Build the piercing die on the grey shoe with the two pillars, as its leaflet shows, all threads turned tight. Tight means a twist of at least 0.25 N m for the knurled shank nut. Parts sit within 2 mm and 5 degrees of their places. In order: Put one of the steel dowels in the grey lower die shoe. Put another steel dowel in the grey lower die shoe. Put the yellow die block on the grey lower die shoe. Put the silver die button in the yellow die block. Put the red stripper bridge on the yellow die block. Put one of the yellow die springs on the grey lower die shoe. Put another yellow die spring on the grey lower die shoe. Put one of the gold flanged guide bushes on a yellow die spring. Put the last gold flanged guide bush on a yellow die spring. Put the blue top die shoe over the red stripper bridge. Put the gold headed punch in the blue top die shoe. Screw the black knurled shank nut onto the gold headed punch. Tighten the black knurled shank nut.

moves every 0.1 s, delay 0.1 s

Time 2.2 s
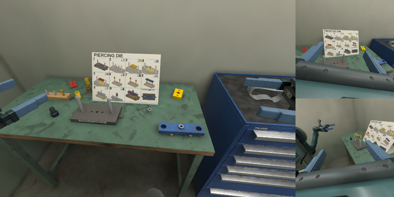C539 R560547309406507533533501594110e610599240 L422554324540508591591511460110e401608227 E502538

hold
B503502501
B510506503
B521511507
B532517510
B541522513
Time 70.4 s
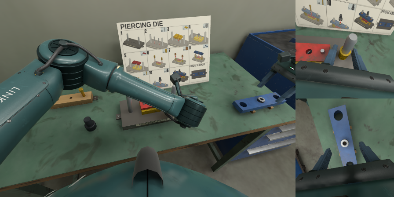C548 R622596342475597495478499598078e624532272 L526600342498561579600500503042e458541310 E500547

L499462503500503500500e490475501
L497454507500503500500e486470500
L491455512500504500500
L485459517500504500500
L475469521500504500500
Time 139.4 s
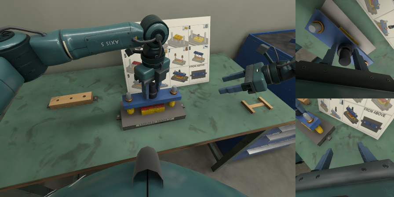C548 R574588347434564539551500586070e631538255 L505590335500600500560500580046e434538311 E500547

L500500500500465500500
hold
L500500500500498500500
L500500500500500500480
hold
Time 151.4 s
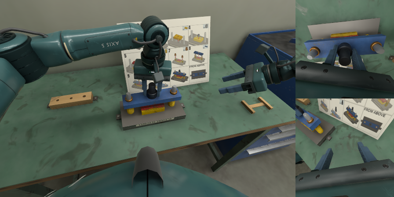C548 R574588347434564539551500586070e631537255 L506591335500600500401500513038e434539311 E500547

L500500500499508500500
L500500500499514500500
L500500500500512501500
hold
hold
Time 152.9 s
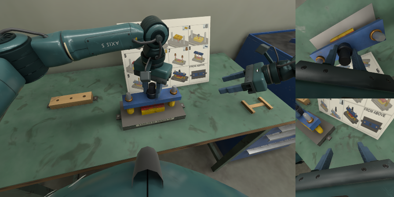C548 R574588347434564539551500586070e631537255 L506591335500600500413500550038e434539311 E500547

L500500500500508500500
L500500500500514500500
L500500500500511500500
hold
hold
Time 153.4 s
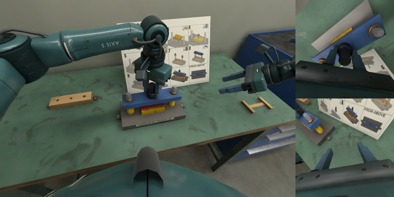C548 R574588347434564539551500586070e631537255 L506591335500600500420500560037e434539311 E500547

L500500500500501500517
L500497500500500500525
L500487500501500500500
L500477500502500499500
L499471499507500496500
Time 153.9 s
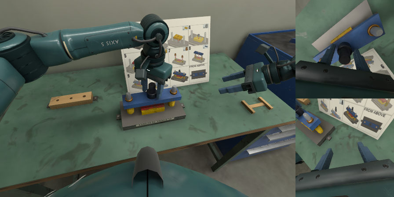C548 R574588347434564539551500586070e631537255 L506587335500600501420500561060e434537311 E500547

L496470498512500493500
L488474497515500491500
L480479496516500490500
L472485499517500490500
L467490501517500490500
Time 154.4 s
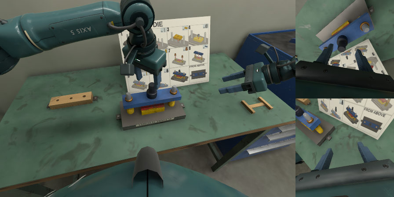C548 R574588347434564539551500586070e631537255 L500574334514596524420497560062e416532306 E500547

L464493504516500490500
L462494505516500490500
L464496505515500491500
L467496505515500491500
L474497505512500493500
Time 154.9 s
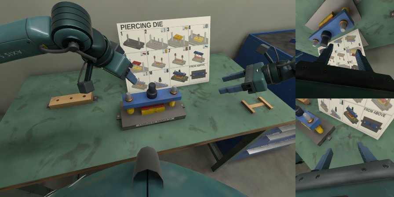C548 R574588347434564539551500586070e631537255 L481570336531581550419494559062e389538290 E500547

L482498504508500495500
L491499502
hold
hold
hold
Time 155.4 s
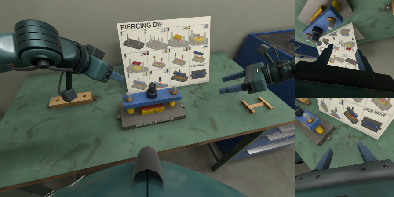C548 R574588347434564539551500586070e631537255 L474570338536573558419494558062e383540284 E500547

hold
hold
hold
hold
hold
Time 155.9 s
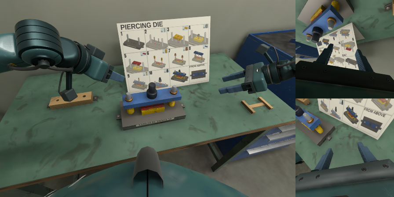C548 R574588347434564539551500586070e631537255 L474570338536574558419494558062e383540284 E500547

hold
hold
hold
hold
hold
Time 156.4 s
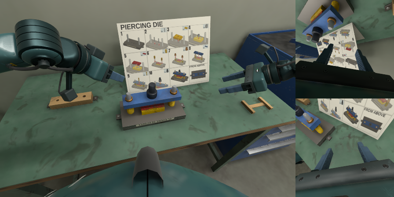C548 R574588347434564539551500586070e631537255 L474570338536574558419494558062e383540284 E500547

done
